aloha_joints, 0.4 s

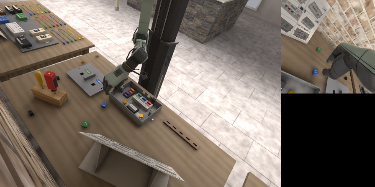R joints -55 0 110 -37 -87 35, 437 293 164, 10 -22 -97, 98 16 7, 14, tips 20 33 149, 20 79 150, 8 52 89, -13 49 80. Torso joints 831. Base. Camera 728 876 835, -47 -53 -71, -84 51 17
[-0.955, 0.007, 1.923, -0.638, -1.524, 0.617, 0.12, 0.020, 0.033, 0.149, 0.020, 0.079, 0.150, 0.008, 0.052, 0.089, -0.013, 0.049, 0.080, 0.831, 0.000, 0.000, 0.000]

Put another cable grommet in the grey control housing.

[-0.774, 0.144, 1.816, -0.622, -1.469, 0.418, 0.12, 0.020, 0.033, 0.149, 0.020, 0.079, 0.150, 0.008, 0.052, 0.090, -0.013, 0.049, 0.080, 0.831, 0.000, 0.000, 0.000]
